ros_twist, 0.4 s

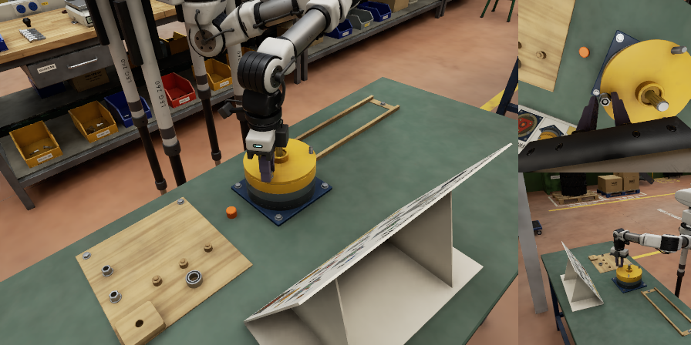R 656 -169 114, -1 0 -100, -59 81 1, 24. Base. Camera 1119 -533 591, -63 46 -63, 64 76 -8

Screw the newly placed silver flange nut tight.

twist: {linear: {x: 0.000, y: 0.000, z: 0.001}, angular: {x: 0.00, y: 0.00, z: 0.85}}
gripper: {position: 0.007}
cmd_vel: {linear: {x: 0.000, y: 0.000}, angular: {z: 0.000}}
